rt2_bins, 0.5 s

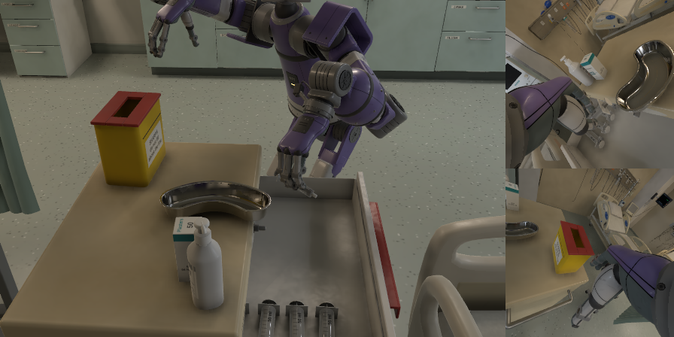R 485 1 404, 0 0 -100, 100 0 0, 96, tips 15 -12 123, 21 106 124, 4 106 125, -13 107 122. L 549 512 266, 8 13 -99, -99 -13 -10, 11, tips 16 -34 124, 22 -60 125, 3 -60 125, -12 -55 122. Camera 1173 1115 851, -54 -64 -54, -76 65 -1

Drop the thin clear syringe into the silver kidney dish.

0 128 128 128 128 128 128 0 128 128 128 128 128 128 128 128 128 128 128 128 165 43 132 111 123 196 255 128 128 128 128 128 128 128 128 128 128 128 128
